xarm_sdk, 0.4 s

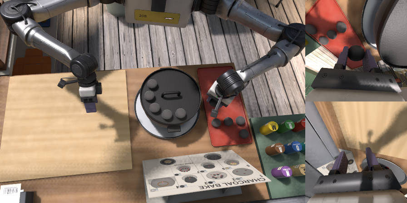R 546 -229 199, 52 9 -85, -83 -14 -53, 50. L 469 279 170, 0 0 -100, -53 -85 -1, 40. Base. Camera 859 -19 1075, -37 3 -93, -7 100 6
right.set_servo_cartesian([546.0, -228.6, 198.7, -147.9, 0.1, -80.4])
right.set_gripper_position(451)
left.set_servo_cartesian([468.9, 278.6, 169.6, -179.7, 0.0, -32.0])
left.set_gripper_position(363)
base.move(0.0, 0.0, 0.0)

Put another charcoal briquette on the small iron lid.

right.set_servo_cartesian([545.9, -228.6, 198.6, -147.8, 0.1, -80.3])
left.set_servo_cartesian([491.3, 185.8, 193.9, -180.0, 0.1, -30.2])
left.set_gripper_position(274)
base.move(-0.1, 0.0, 0.0)
